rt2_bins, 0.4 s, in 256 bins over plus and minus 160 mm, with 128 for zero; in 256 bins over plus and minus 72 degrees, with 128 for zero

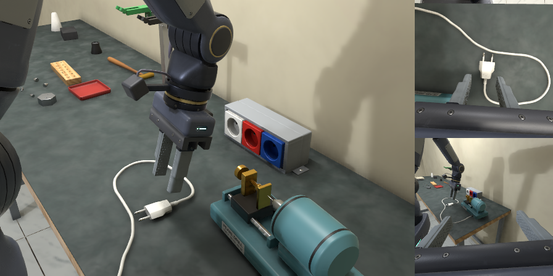R 449 -90 274, -3 99 -12, 99 5 15, 110. L 193 464 70, -22 -18 -96, -64 77 0, 42. Camera 344 -59 453, -14 85 -50, 99 16 -1

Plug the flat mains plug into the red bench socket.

0 128 128 128 128 128 128 0 126 131 100 128 128 125 158
